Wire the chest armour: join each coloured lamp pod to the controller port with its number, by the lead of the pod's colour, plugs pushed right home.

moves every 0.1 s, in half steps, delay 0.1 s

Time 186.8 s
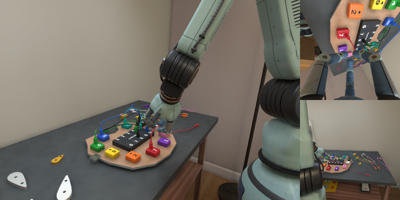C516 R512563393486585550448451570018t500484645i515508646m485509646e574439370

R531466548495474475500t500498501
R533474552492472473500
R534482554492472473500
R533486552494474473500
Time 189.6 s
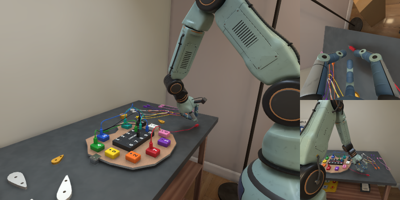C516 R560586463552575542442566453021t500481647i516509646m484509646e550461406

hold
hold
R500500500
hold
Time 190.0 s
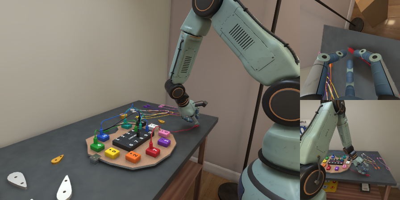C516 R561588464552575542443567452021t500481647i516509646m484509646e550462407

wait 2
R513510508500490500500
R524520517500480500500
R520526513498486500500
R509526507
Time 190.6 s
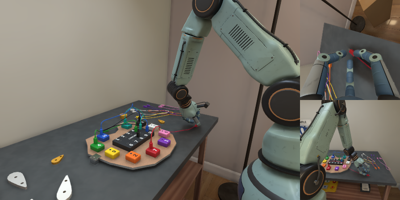C516 R564590466549575545446566448021t500481647i516509646m484509646e550463409

R503518504500498500500
R500508502
R500502500
hold
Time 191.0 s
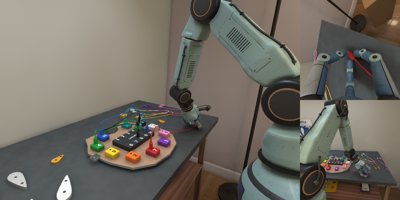C516 R565594467547575546447566446020t500481647i516509646m484509646e550465412

Rm499501501
Ri501501501
Rm499502501
hold
Rt500505500i496499501m504499501
R500504500i496498500m504498500
R500506500t500505500i495498500m505498500
R500508502t500505500i495498500m505498500
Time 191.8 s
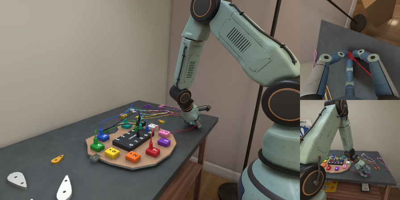C516 R565595466547575546447566446013t500486647i513506647m487506647e549466412

R500510502t500507496i490496495m510496495
R502510500t500515490i479491486m520490486
R502510500t500515490i477490484m523490484
Rt500513492i479492486m521493486
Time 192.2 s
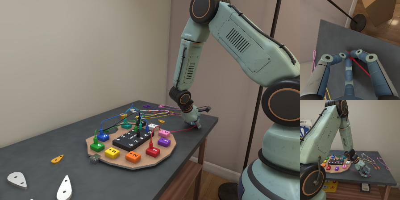C516 R565596467547575546447566447005t500490644i511502645m489502645e549466412

R500506500t500520487i471488477m529488477
R502494500t500522485i469487474m531487474
R502480500t500523484i468487473m532487473
R500458500t500520486i467487473m532487473
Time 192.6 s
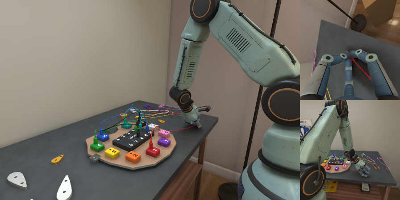C516 R565595466548575546447566447002t500493643i511501644m490501644e549466412

R500446500
R502452500t500519487
R500466500t500518487
R500482500i468488473m532488473
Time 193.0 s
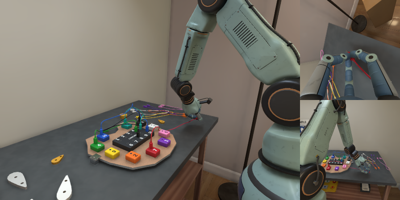C516 R565584467547575546447566447002t500494643i510501644m490501644e554458406

R500494500t500518488i468488474
hold
hold
R489490477501508506500i467488473
R477478451504516514500
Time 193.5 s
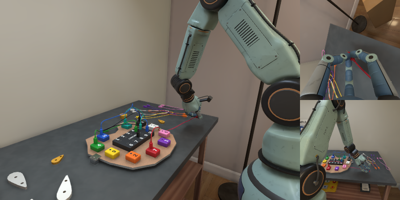C516 R565583467547575546447566446002t500494643i511502644m490502644e555458405

R467468432505522520500m533488473
R464466426505524524500t500517488
R464466426504528528500m533489473
R466468428504530528500i467489473
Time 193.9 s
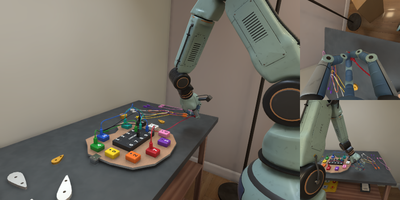C516 R558577454543579542432560458002t500494643i510502644m490502644e558451395

R469470434504528526500
R469472436504528528500t500517489
R471476437504528528500
R472478441504528528500i466489473
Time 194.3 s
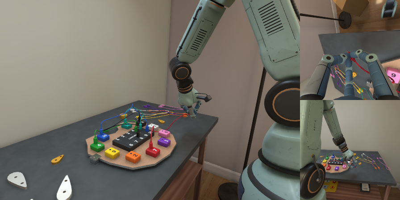C516 R551571439535586537414545476002t500494643i510502644m490502644e565444384

R472478441504530528500t500516489
R472478441504530528500i467489473
R474480443504528526500t500515490i467489474
R472480443504528526500
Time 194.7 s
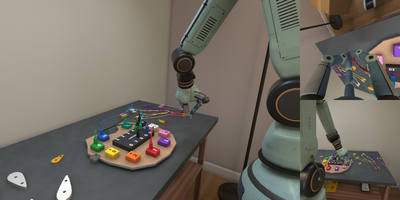C516 R545566426525591534404527497002t500494643i510502644m490502644e573440375

R472482443504528528500i467489473m533489473
R470482445506528527500
R469484448506528527500
R465486448504528528500t500514491i467490474
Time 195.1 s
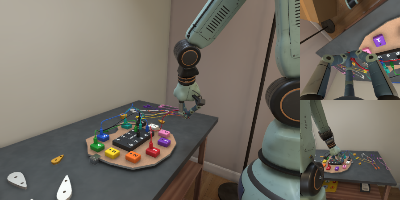C516 R539562414514593534402508518002t500494643i510502644m490502644e582437370

R461486451504528528500
R458488455504528526500
R452490460504528526500m533490473
R445492463504528528500
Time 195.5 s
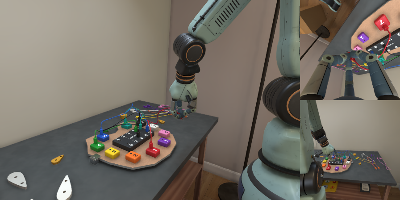C516 R530559403502593537409487538002t500494643i510502644m490502644e587437369

R441494470504528528500m533490474
R436496476504528528500t500513491
R433500485506528527500t500513492i467491475
R428504490506528527500
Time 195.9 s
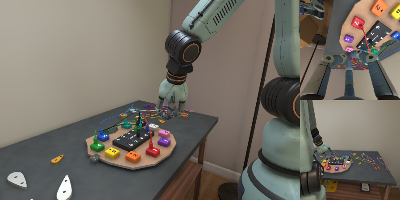C516 R517557397492591540423469556002t500494643i510502644m490502644e582437370

R425506498506528527500i467491474
R426510508506528527500
R427516524506526529500i467491475m532491475
R430524536506526529500t500513492
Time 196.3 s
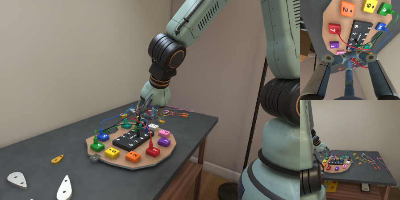C516 R499559397483586548447451569002t500494643i510502644m490502644e566441371

R442544536506526527500t500512492
R456564530503524524500
R476570517502516518500t500512493
R493564507503510510500m533491474
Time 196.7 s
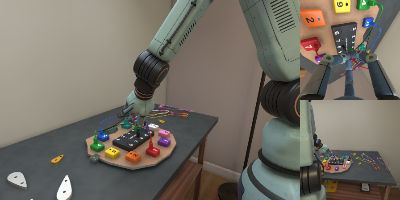C516 R487570404477581554470442575002t500494643i510502644m490502644e550448372

R502548502
R500530500500500502500m532491475
R500514500t500512493
Rt500511493i468492475
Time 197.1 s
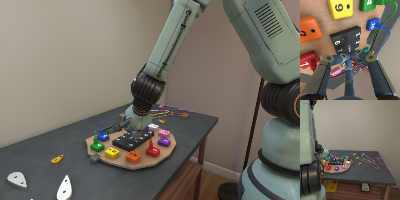C516 R487579404476580555474440576002t500493644i510502644m490502644e544452372

Ri468492476m532492476
hold
Rt500510494
hold
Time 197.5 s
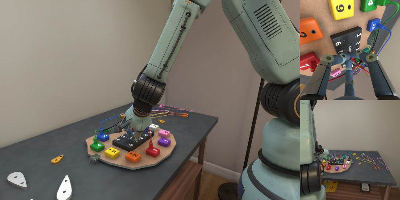C516 R487579404476580555474440576002t500493644i511502644m490502644e544452372

hold
R501512504508500499500
R501524508514500496500
R501524508510500497500
R503518506
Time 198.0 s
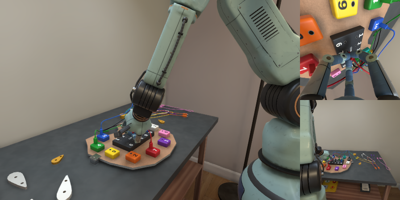C516 R488582405478577560472436572002t500493644i511502644m490502644e540455372

R504514501t500518487i471487478m528487478
R502512498t500518488
R500512498
R500512502m529487478
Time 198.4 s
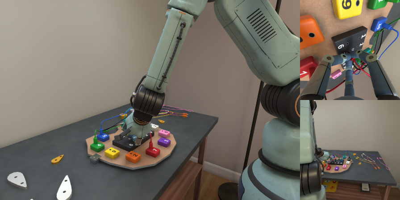C516 R488584405478576560473435571001t500495643i511502644m490502644e538457372

hold
R499510504
Rm528487478
hold
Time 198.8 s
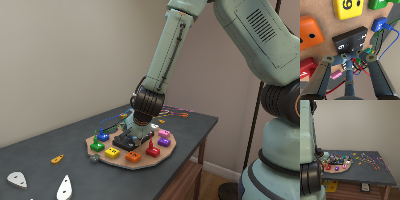C516 R488584405478576561473435571001t500495643i511503644m490503644e537457372

Rm528487479
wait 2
R501516504
R500522502
R500524502
R499524504
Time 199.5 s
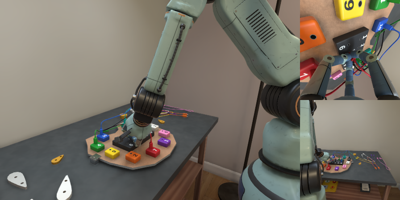C516 R488586405477576561473435571001t500496642i510503644m490503644e537458372

R500520502t500514490i472486479
hold
Rt500513491
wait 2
R499510504t500510492i474486481m526486481
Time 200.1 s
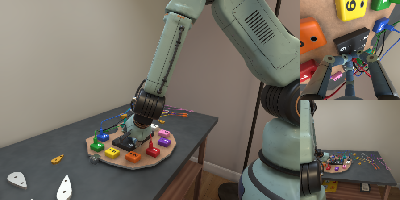C516 R488586405477576561473435571001t500498641i510505645m490505645e536458372

R501502504t500500499i486493492m514493492
R500502502t500488504i500502500m499502500
R500504502t500486504i505506502m494506502
R500502502t500486504i506506502m493506502
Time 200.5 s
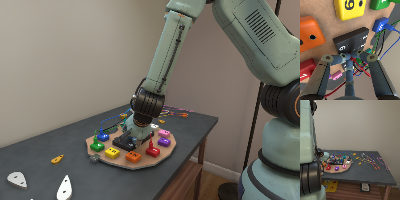C516 R488586405478576560473436571010t500489644i513506645m488506645e536458372

R500494500i506505502m494505502
R504474487t500489504i503502501m497502501
R510450472t500490504i500501500m500501500
R515426462500502502500t500497501i499499500m501499500
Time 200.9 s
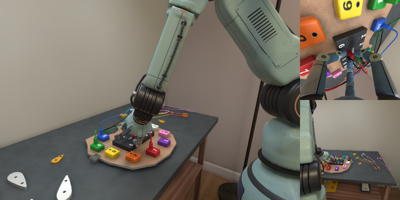C516 R489580403478577560473436572025t500478647i518510647m483510647e541454370

R516412457497506505500t500502500
R515406474491514509500t500504499
R514412498484524514500
R507436535482528519500
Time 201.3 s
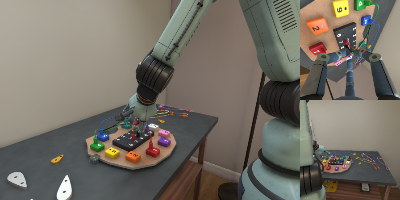C516 R492563397478578559481437576022t500480647i517509647m483509647e555446369

R499464565482530519500
R496484575482528519500
R496492575483528521500
R496494571483528521500
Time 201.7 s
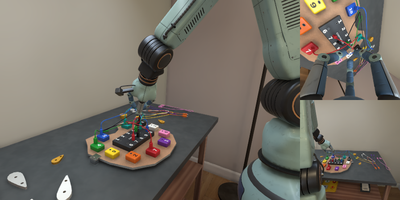C516 R492556410478583552507448585022t500481647i517509647m483509647e566442372

R495496569482528519500
R497498567484528518500
R497498565485528520500
R496498563483528521500
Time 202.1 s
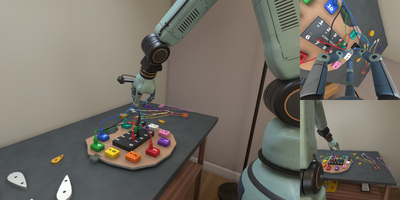C516 R491555426476586545536465586022t500481647i517509647m483509647e566442376

R496498563483528521500
R498500563484528518500
R498500561484528518500
R496502561483526521500
